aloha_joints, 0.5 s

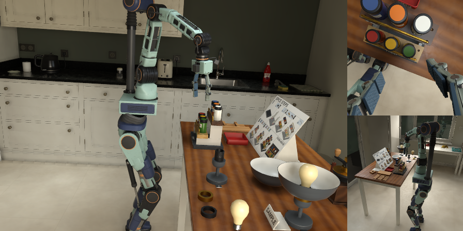R joints 59 8 13 108 4 64 -84, 331 -286 280, 7 5 -100, 59 -81 0, 80. Torso joints 411. Base. Camera 124 -1819 624, 4 96 -29, 100 -3 6
[1.022, 0.131, 0.221, 1.886, 0.066, 1.115, -1.463, 0.58, 0.411, 0.000, 0.000, 0.000]

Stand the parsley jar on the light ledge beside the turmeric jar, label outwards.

done
